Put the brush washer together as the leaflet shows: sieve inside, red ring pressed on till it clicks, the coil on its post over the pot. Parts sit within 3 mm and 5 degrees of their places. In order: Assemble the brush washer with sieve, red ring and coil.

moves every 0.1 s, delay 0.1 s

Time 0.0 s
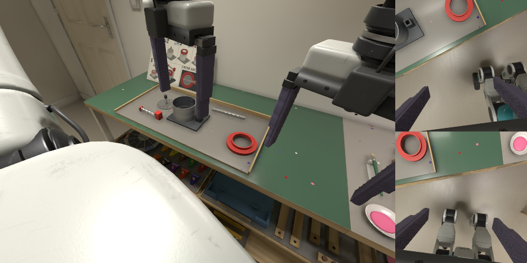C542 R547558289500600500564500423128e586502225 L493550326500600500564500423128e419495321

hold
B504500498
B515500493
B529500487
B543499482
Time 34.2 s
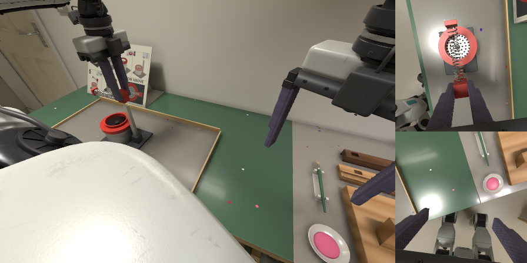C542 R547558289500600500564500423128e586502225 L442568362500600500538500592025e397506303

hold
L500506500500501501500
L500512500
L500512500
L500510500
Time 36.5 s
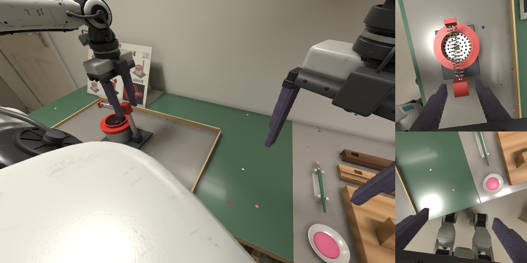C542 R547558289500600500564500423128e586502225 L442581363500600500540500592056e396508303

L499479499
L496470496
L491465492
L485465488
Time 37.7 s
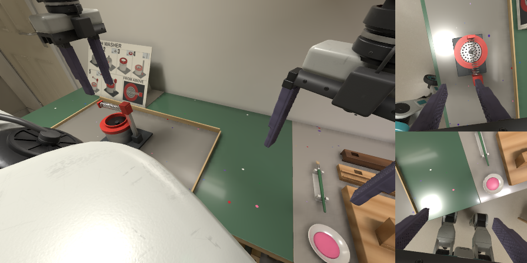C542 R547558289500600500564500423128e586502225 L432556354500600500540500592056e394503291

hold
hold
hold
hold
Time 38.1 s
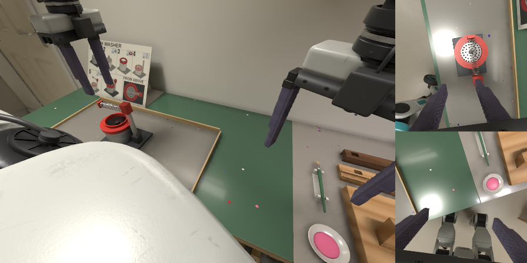C542 R547558289500600500564500423128e586502225 L432556354500600500540500592056e394503291

hold
hold
hold
hold
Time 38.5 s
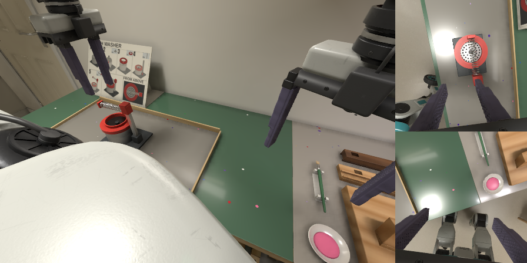C542 R547558289500600500564500423128e586502225 L432556354500600500540500592056e394503291

done
